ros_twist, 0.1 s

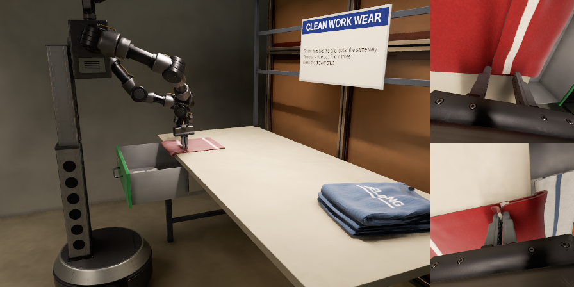R 494 -123 847, 5 0 -100, -100 -6 -5, 5. L 517 135 859, -27 -1 -96, -96 -5 27, 40. Base. Camera 104 -1963 1340, 29 93 -24, 95 -30 -1

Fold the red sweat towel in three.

right_twist: {linear: {x: 0.000, y: 0.000, z: 0.000}, angular: {x: 0.00, y: 0.00, z: 0.00}}
right_gripper: {position: 0.000}
left_twist: {linear: {x: 0.028, y: 0.001, z: 0.047}, angular: {x: 0.03, y: -0.27, z: 0.00}}
left_gripper: {position: 0.040}
cmd_vel: {linear: {x: 0.000, y: 0.000}, angular: {z: 0.00}}
